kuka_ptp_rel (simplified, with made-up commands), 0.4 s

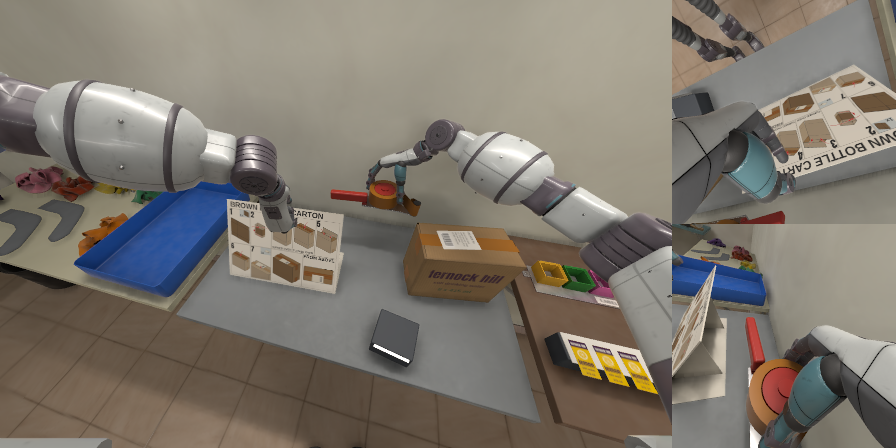R joints 76 44 -64 83 91 -62 -12, 772 -172 1043, -16 15 -97, 70 72 0, 103, tips 22 -8 154, 34 116 155, 9 116 155. L joints 123 46 -124 125 71 -56 -97, 627 141 1092, 85 -10 -52, 53 7 84, 8, tips 21 -38 153, 23 -78 155, 9 -55 93. Torso joints 551. Base. Head 0 46. Camera 133 0 1532, 70 0 -72, 0 -100 0

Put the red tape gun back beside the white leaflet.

R: PTP_REL {A1 -0.49, A2 -8.25, A3 -2.26, A4 -7.05, A5 -2.89, A6 2.79, A7 -0.82}
R: GRIP(88.3)
L: PTP_REL {A1 -0.10, A2 -0.05, A3 -0.03, A4 -0.09, A5 0.01, A6 0.06, A7 -0.03}
